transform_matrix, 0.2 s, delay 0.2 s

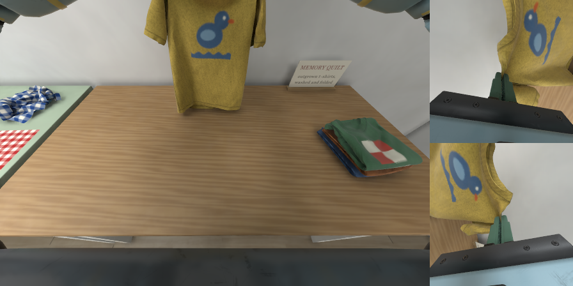R 738 -100 1195, 86 13 -48, 47 11 87, 3. L 732 110 1197, 86 -15 -48, -47 10 -88, 4. Base. Head 0 52. Camera 213 0 1226, 62 0 -79, 0 -100 0
right matrix: -0.168 0.473 0.865 0.738 0.985 0.106 0.133 -0.100 -0.029 0.874 -0.484 1.195; gripper: 0.003
left matrix: -0.179 -0.472 0.863 0.732 -0.984 0.101 -0.148 0.110 -0.017 -0.876 -0.483 1.197; gripper: 0.004
base: 0.000 0.000 0.000
head: 0.001 0.906

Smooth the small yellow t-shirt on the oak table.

right matrix: -0.168 0.466 0.869 0.739 0.985 0.107 0.133 -0.100 -0.030 0.878 -0.477 1.196; gripper: 0.005
left matrix: -0.178 -0.465 0.867 0.733 -0.984 0.101 -0.148 0.110 -0.019 -0.880 -0.475 1.199; gripper: 0.000
head: 0.004 0.906
